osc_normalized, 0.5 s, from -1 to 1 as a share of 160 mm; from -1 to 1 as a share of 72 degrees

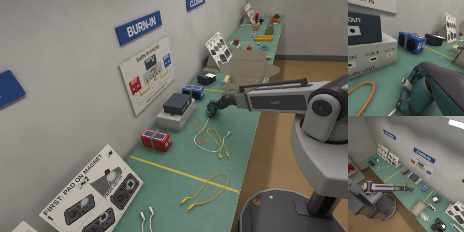R 534 -428 -2, 46 15 -88, 32 -95 0, 10, tips 18 27 104, 18 68 105, 6 37 86, -9 31 78, -19 32 70. Base. Camera 374 633 785, 29 -76 -58, -96 -25 -15

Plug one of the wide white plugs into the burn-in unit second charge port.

[-0.025, -0.007, -0.003, 0.000, 0.000, 0.000, 0.79, 0.000, 0.000, 0.000, 0.000, 0.000, 0.000, 0.000, 0.000, 0.000, 0.000, 0.000, 0.000, 0.000, 0.000, 0.000, 0.000, 0.000, 0.000]
